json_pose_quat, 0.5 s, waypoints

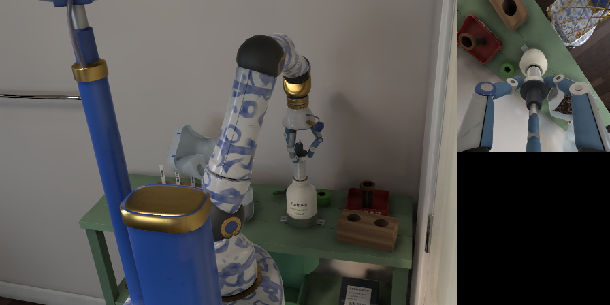R 482 -99 229, 0 0 -100, -29 96 0, 39, tips 0 -27 146, 24 14 146, -24 14 146. Base. Camera -772 -336 900, 84 30 -45, 29 -95 -10
{"arm": {"position": [0.482, -0.099, 0.229], "rotation": [0.002, 0.149, -0.989, 0.000], "gripper": 0.039, "thumb": [0.000, -0.027, 0.146], "index": [0.024, 0.014, 0.146], "middle": [-0.024, 0.014, 0.146]}, "base": [0.000, 0.000, 0.000]}

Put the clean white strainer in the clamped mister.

{"arm": {"position": [0.482, -0.099, 0.175], "rotation": [-0.001, 0.150, -0.989, 0.000], "gripper": 0.024, "thumb": [0.000, -0.017, 0.142], "index": [0.011, 0.007, 0.140], "middle": [-0.011, 0.005, 0.140]}}
